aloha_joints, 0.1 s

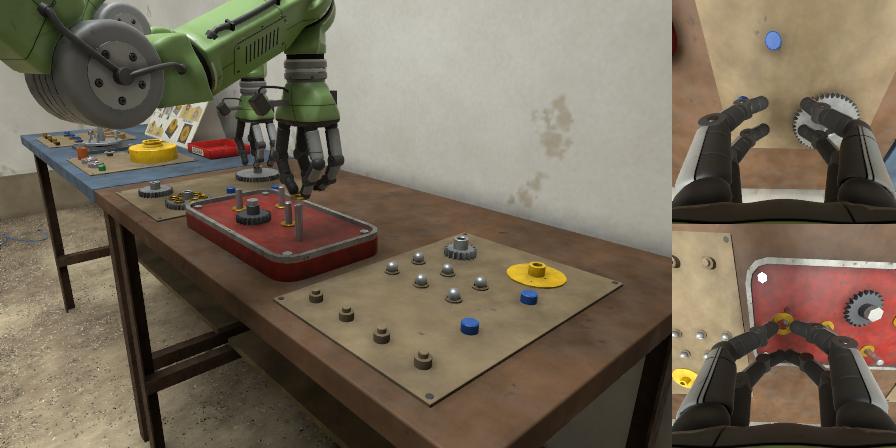R joints -12 -8 40 81 119 148 38, 464 -117 895, 0 -1 -100, -6 100 -1, 12, tips 18 -13 147, 18 15 146, -18 7 144, -18 -5 143. L joints 12 44 -8 58 142 114 41, 622 310 845, 0 0 -100, 0 100 0, 35, tips 18 25 146, 18 -25 147, -18 -25 147, -18 26 146. Torso joints 768. Base. Camera 44 -706 1082, 59 74 -32, 78 -63 -1
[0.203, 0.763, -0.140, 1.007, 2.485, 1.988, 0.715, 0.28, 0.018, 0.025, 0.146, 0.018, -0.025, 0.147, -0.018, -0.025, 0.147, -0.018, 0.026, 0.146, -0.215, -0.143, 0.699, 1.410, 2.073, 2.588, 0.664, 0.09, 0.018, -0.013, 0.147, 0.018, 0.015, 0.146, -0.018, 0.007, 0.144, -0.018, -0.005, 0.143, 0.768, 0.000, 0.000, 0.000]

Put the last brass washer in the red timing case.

[0.203, 0.761, -0.139, 1.009, 2.484, 1.990, 0.714, 0.28, 0.018, 0.026, 0.146, 0.018, -0.026, 0.147, -0.018, -0.026, 0.147, -0.018, 0.026, 0.147, -0.223, -0.126, 0.661, 1.425, 2.117, 2.551, 0.700, 0.00, 0.018, -0.003, 0.142, 0.018, 0.000, 0.140, -0.018, 0.002, 0.141, -0.018, 0.000, 0.141, 0.768, 0.000, 0.000, 0.000]
